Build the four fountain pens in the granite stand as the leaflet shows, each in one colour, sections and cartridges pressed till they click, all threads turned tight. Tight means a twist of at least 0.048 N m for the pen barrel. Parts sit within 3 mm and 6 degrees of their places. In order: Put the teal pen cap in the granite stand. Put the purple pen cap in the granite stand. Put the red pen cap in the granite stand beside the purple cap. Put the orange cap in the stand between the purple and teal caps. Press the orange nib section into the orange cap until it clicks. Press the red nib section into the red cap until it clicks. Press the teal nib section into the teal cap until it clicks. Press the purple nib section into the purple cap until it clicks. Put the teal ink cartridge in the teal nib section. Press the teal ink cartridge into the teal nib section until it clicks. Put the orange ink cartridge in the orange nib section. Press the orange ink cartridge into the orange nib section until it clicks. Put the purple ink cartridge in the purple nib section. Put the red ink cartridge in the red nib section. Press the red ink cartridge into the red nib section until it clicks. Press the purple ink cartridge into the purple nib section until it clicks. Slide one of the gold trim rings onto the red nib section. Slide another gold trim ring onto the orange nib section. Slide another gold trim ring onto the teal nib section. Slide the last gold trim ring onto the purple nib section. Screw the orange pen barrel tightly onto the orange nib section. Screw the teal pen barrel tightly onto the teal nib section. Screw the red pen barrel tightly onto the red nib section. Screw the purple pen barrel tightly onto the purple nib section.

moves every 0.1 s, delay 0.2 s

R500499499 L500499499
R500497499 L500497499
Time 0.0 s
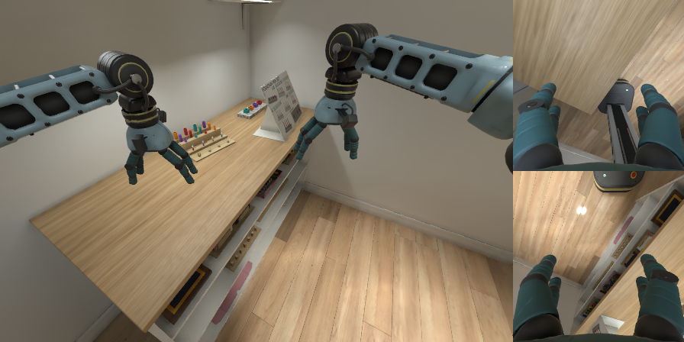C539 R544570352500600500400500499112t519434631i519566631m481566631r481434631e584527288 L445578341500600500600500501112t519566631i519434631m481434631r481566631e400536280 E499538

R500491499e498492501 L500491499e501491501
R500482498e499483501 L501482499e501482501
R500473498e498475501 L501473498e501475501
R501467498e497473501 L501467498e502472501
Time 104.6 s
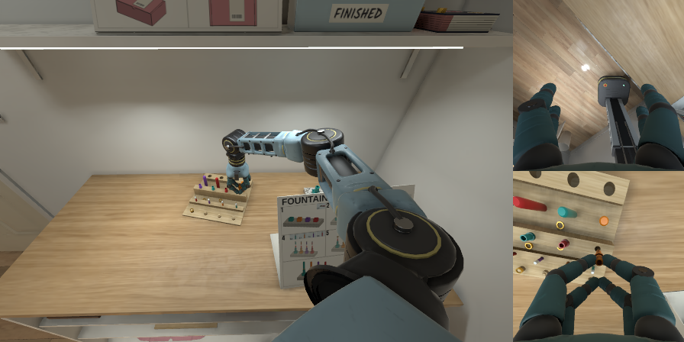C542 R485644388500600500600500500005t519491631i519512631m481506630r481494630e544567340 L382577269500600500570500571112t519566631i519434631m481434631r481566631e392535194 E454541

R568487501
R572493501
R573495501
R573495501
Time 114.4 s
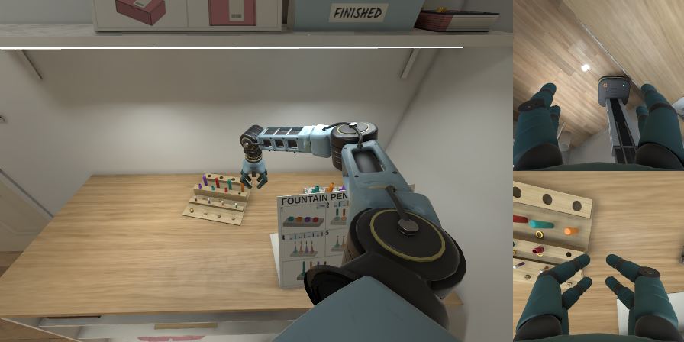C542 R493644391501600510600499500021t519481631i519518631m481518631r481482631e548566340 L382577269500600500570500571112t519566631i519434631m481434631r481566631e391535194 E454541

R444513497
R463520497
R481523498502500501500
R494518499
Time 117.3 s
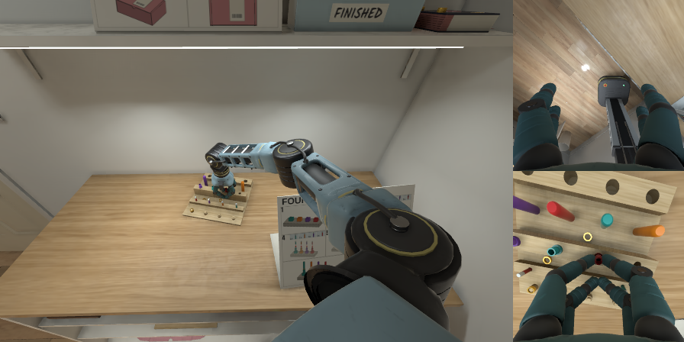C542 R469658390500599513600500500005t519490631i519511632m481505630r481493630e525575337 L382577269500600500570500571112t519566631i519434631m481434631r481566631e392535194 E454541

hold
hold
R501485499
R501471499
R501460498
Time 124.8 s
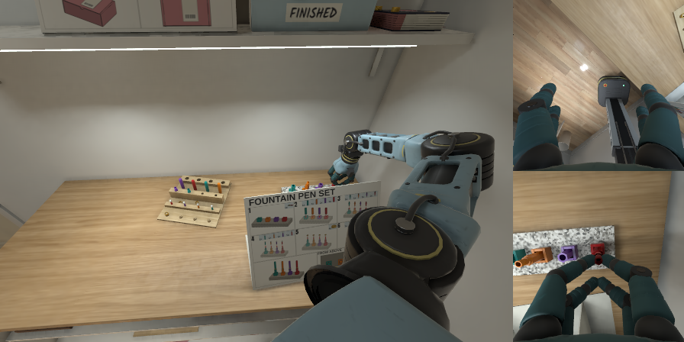C542 R586647394502599514600498500005t519490631i519511632m481505630r481493630e590559317 L381577269500600500570500571112t519566631i519434631m481434631r481566631e391535194 E454541

R500508498
R500505499
hold
hold
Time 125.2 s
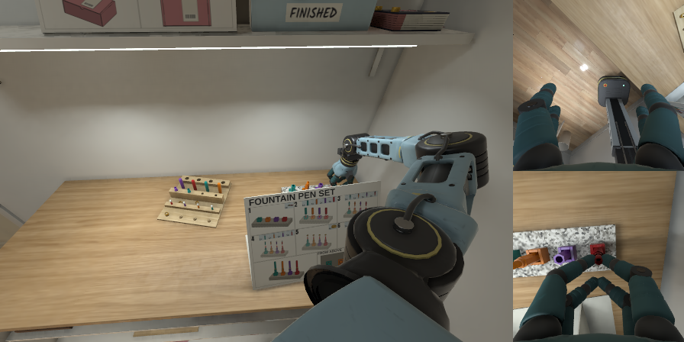C542 R586650394502599514600498500005t519490631i519511632m481505630r481493630e589559318 L381577269500600500570500571112t519566631i519434631m481434631r481566631e391535194 E454541

hold
Ri501484493
hold
R500499498
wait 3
Rt500513494i501476487m500483491r500517491
R500500498t500520490i501467479m500474483r500526484
R500501498t500521489i501466478m500473482r500527482
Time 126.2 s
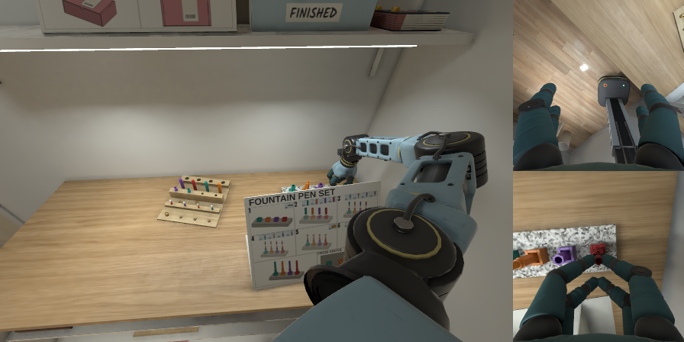C542 R586650394502599514600498500005t519490632i519511632m481505630r481493630e589559318 L381577269500600500570500571112t519566631i519434631m481434631r481566631e391535194 E454541

R500503498i501466478r500527482
R500505499i501467478m500473482
R500506499t500521489i501467478
R500508499
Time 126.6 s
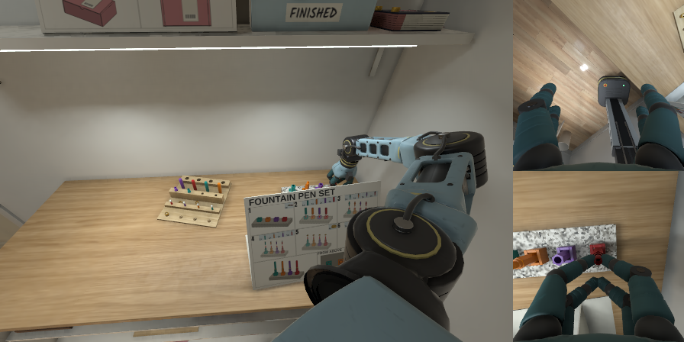C542 R586651394502599514600498500003t519490631i519510632m481504630r481494630e589560319 L381577269500600500570500571112t519566631i519434631m481434631r481566631e391535194 E454541

R501510499
R501511499
R501512499t500522488i500467479
hold
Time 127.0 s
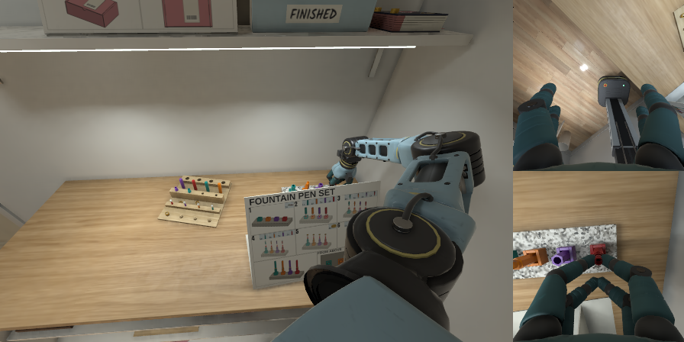C542 R587652395502599516600498500003t519491631i519510631m481504630r481494630e589560320 L381578270500600500570500571112t519566631i519434631m481434631r481566631e391535196 E454541

R501512499
hold
hold
hold
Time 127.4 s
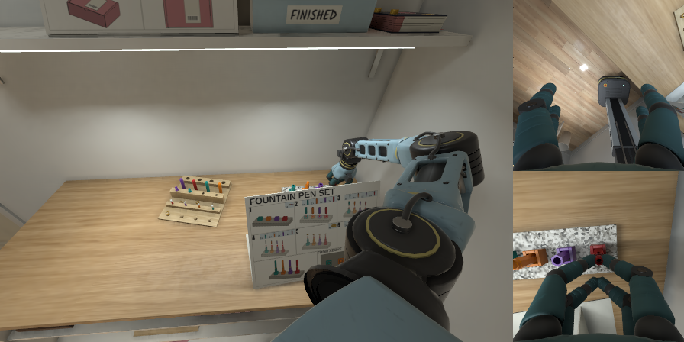C542 R587652396502599517600498500003t519491630i519511631m481504630r481494630e589560321 L381578270500600500570500571112t519566631i519434631m481434631r481566631e392535196 E454541

hold
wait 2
R501508499t500518491i500471483m500477485r500524485
R501505499t500508497i500487495m500490495r500510495
R501501500t500499500i500501500m500501500r500499500
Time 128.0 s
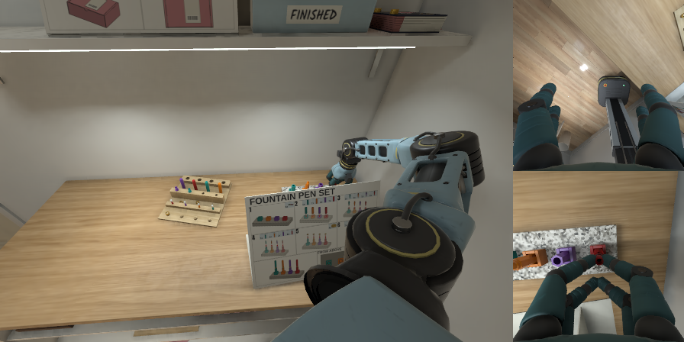C542 R587652395502599517600498500003t519491630i519511631m481504630r481494630e589560321 L381578270500600500570500571112t519566631i519434631m481434631r481566631e392535196 E454541

R501499500t500497500i500503500m500503500r500497500
R501498499t500495500i500504500m500505500r500496500
Rt500491500i500508499m500511500r500491500
Rt500490501
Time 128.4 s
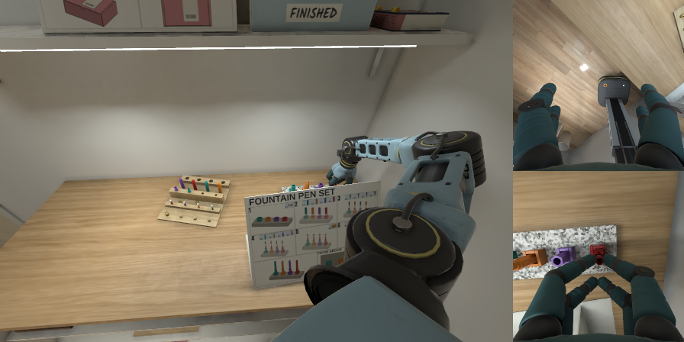C542 R586651394502599515600498500009t519489630i519514632m481507630r481491630e589560319 L381577270500600500570500571112t519566631i519434631m481434631r481566631e391535194 E454541

Rt499493501i500504500m500509501r500493501
Rt500499501i500501500r500496501
Ri500499500
Rt500502500r500498500
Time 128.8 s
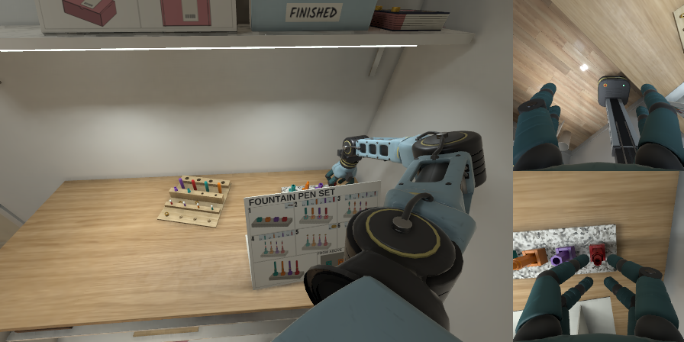C542 R586651394502599514600498500024t519480631i519520631m481517631r481483631e589559319 L381577269500600500570500571112t519566631i519434631m481434631r481566631e391535194 E454541

hold
hold
hold
hold
R500489498
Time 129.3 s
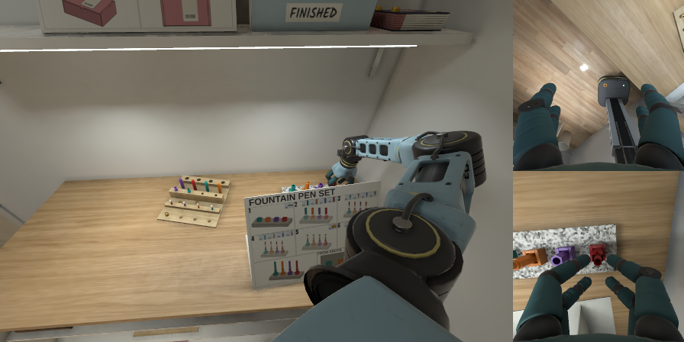C542 R586651394502599514600498500021t519482631i519519631m481518631r481481631e589559319 L381577269500600500570500571112t519566631i519434631m481434631r481566631e391535194 E454541

R500478498
R500469498
R500468499e509497491
R500477499e506499494
Re502501498
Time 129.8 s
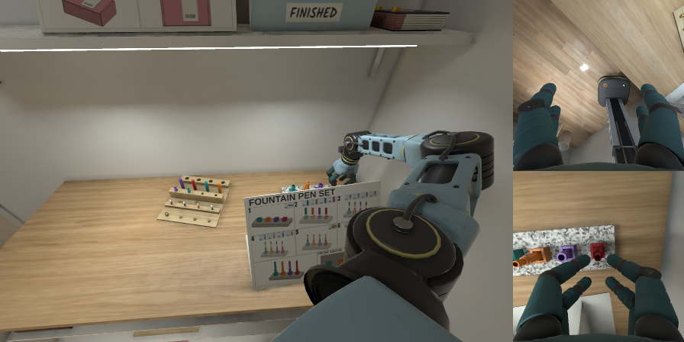C542 R586644394502599514600498500021t519482631i519519631m481518631r481481631e592558315 L381577269500600500570500571112t519566631i519434631m481434631r481566631e391535194 E454541

hold
hold
hold
B501501500
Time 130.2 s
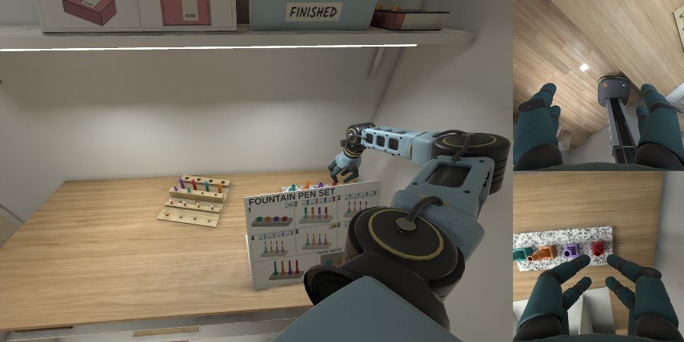C542 R586640394502599514600498500021t519482631i519519631m481518631r481481631e593558315 L381577269500600500570500571112t519566631i519434631m481434631r481566631e391535194 E454541

B506506502
B515516505
B525526509
B534535512
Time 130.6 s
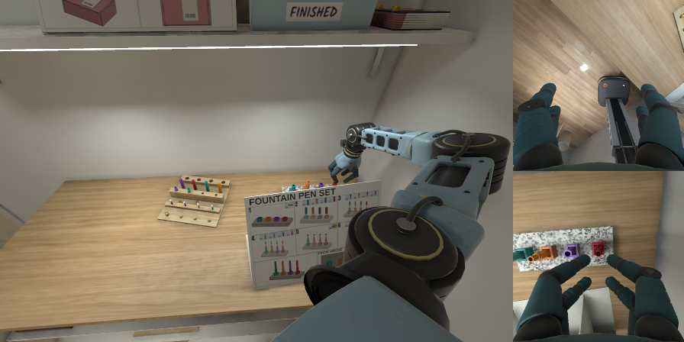C542 R585640394501599514600499500021t519482631i519519631m481518631r481481631e589558315 L381576269500600500570500571112t519566631i519434631m481434631r481566631e387535194 E454541

B539541514
B540542514
B537539513
B532533511
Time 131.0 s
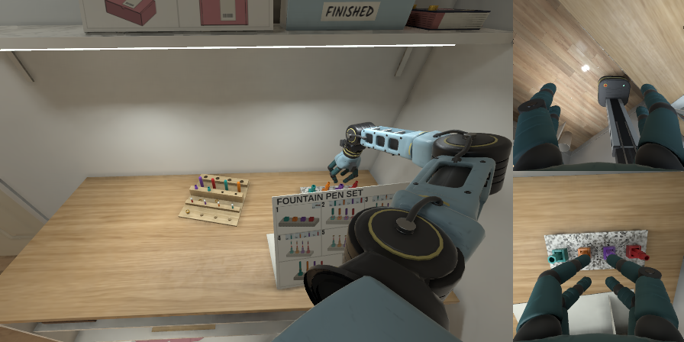C542 R586639394502599514600498500021t519482631i519519631m481518631r481481631e589558315 L381577269500600500570500571112t519566631i519434631m481434631r481566631e388535193 E454541

B523524508
B513513505
hold
hold
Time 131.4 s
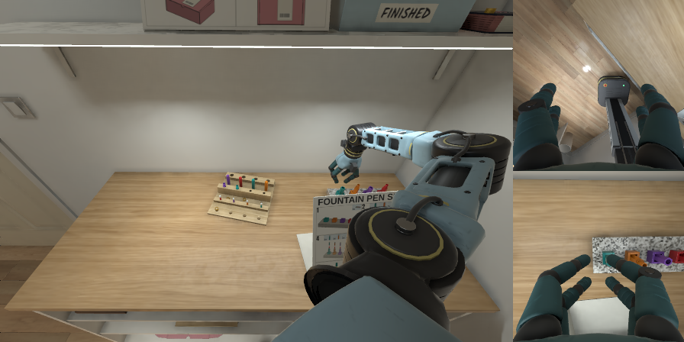C542 R587639394502599514600498500021t519482631i519519631m481518631r481481631e594557314 L382577269501600500570500571112t519566631i519434631m481434631r481566631e393535194 E454541

hold
hold
hold
hold
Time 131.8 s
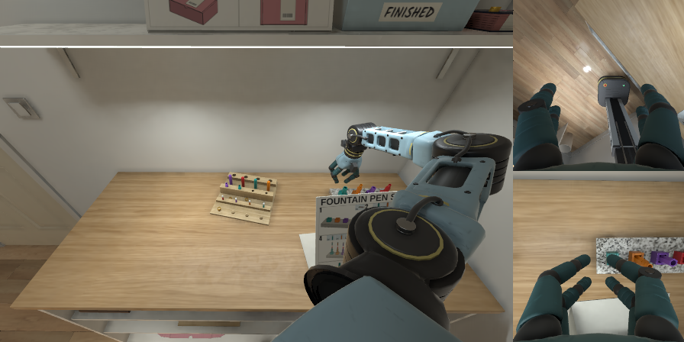C542 R586640394501599514600499500021t519482631i519519631m481518631r481481631e592558315 L381576269500600500570500571112t519566631i519434631m481434631r481566631e390535194 E454541

hold
hold
hold
hold
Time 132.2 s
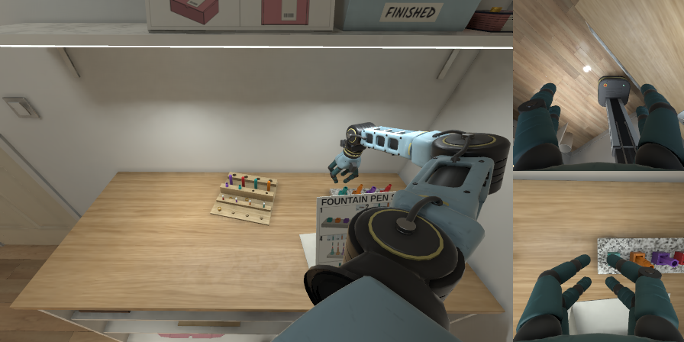C542 R586640394502599514600498500021t519482631i519519631m481518631r481481631e593558315 L381577269500600500570500571112t519566631i519434631m481434631r481566631e391535194 E454541

hold
hold
R490492498
R479487498
